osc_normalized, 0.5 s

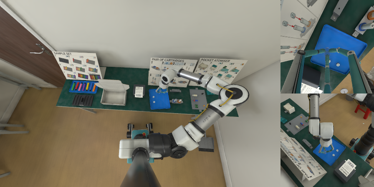R 508 -215 67, 0 0 -100, -100 7 0, 16, tips 0 -15 199, 12 7 199, -12 7 199. Base. Camera 154 -8 942, 36 -1 -93, -2 -100 0

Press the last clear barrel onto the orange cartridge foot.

[-0.257, -0.517, 0.449, 0.012, 0.002, 0.029, 0.99, 0.000, 0.000, 0.000, 0.006, 0.002, -0.002, 0.000, 0.000, 0.000, 0.000, 0.000, 0.000]
